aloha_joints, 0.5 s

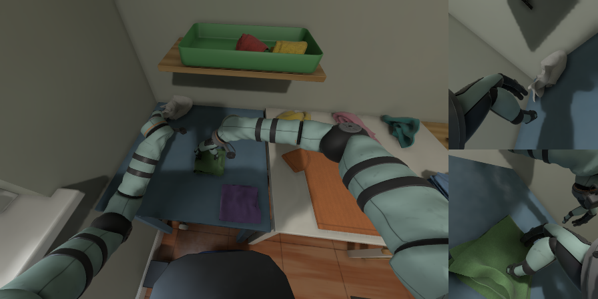R joints 84 32 -82 78 107 -46 -15, 533 43 754, 0 0 -100, 14 99 0, 52, tips 12 7 105, 18 71 105, 3 71 105. L joints 42 15 -11 93 2 -85 67, 665 233 822, 38 20 -90, -85 -32 -43, 35, tips 12 -16 104, 18 -63 106, 3 -63 105. Torso joints 172. Base. Head -3 41. Camera 189 -4 1278, 59 -4 -81, -5 -100 1
[0.730, 0.262, -0.187, 1.628, 0.039, -1.486, 1.162, 0.43, 0.012, -0.016, 0.104, 0.018, -0.063, 0.106, 0.003, -0.063, 0.105, 1.463, 0.556, -1.429, 1.358, 1.873, -0.799, -0.257, 0.64, 0.012, 0.007, 0.105, 0.018, 0.071, 0.105, 0.003, 0.071, 0.105, 0.172, 0.000, 0.000, 0.000, -0.049, 0.719]

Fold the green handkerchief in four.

[0.730, 0.263, -0.187, 1.626, 0.039, -1.486, 1.162, 0.43, 0.012, -0.016, 0.104, 0.018, -0.063, 0.106, 0.003, -0.063, 0.105, 1.490, 0.538, -1.485, 1.432, 1.762, -0.740, -0.110, 0.36, 0.014, 0.025, 0.103, 0.017, 0.058, 0.104, 0.004, 0.064, 0.104, 0.172, 0.000, 0.000, 0.000, -0.049, 0.719]
